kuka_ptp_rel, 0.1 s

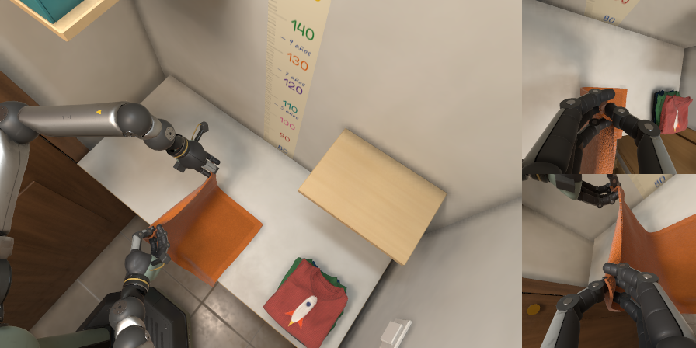R joints 95 -4 -110 107 -9 -27 -116, 368 343 249, 15 88 -46, 56 -45 -69, 0, tips 0 -4 142, 23 1 144, 0 13 148, -23 3 144. L joints 120 83 -114 100 -69 1 -117, 551 508 248, 43 -8 -90, 63 -69 37, 0, tips 0 3 142, 23 -1 144, 0 -14 148, -23 -1 144. Torso joints 744. Base. Camera 629 123 1176, 6 35 -94, 99 -15 1

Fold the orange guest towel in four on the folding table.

R: PTP_REL {A1 -1.04, A2 -0.95, A3 -0.23, A4 -1.05, A5 0.10, A6 0.38, A7 0.31}
L: PTP_REL {A1 -0.54, A2 0.94, A3 -0.19, A4 0.25, A5 0.42, A6 -0.55, A7 -1.18}
